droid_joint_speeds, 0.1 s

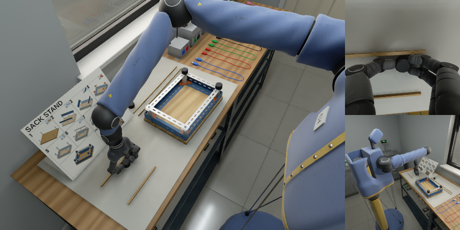R joints 94 9 -123 88 -61 5 -84, 767 26 13, -1 -6 -100, -30 -95 6, 26, tips 0 -26 158, 15 22 159, -15 23 160. Torso joints 818. Base. Camera 369 443 987, 24 -59 -77, -94 -35 -2

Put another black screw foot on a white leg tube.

[0.01, 0.00, 0.00, 0.00, 0.00, 0.01, 0.00, 0.93, 0.000, 0.000, 0.000, 0.000, 0.000, 0.000, 0.000, 0.000, 0.000, 0.001, 0.000, 0.000, 0.00]
